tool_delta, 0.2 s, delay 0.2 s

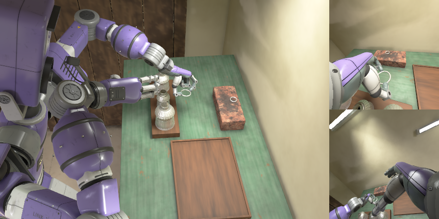R -87 569 658, 14 49 86, 99 -4 -14, 96, tips 15 -12 123, 21 106 124, 4 106 125, -13 107 122. L 78 905 949, 16 92 -37, -82 -8 -57, 24, tips 16 -20 107, 17 -73 108, 6 -45 64, -11 -43 57. Base. Camera 1060, -1 72 69, 100 1 0

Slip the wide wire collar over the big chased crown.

L473562491500513520485t500495498i501505498m500499499r500500499
